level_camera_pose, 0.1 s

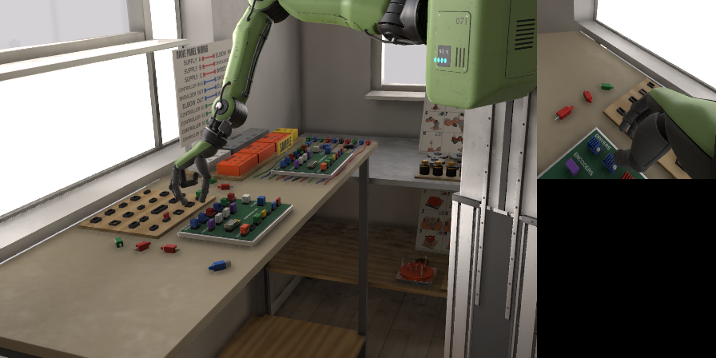R -196 469 1365, 6 96 -26, -100 7 5, 27, tips 15 26 124, 24 68 125, 7 68 125, -10 40 66. Base. Camera 545, -1 30 95, 100 4 0
R451617591506596474400507505027t500500500i500500500m500500500r500500500 B500500500

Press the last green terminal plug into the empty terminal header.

R448618603507593464401512511027r500500499
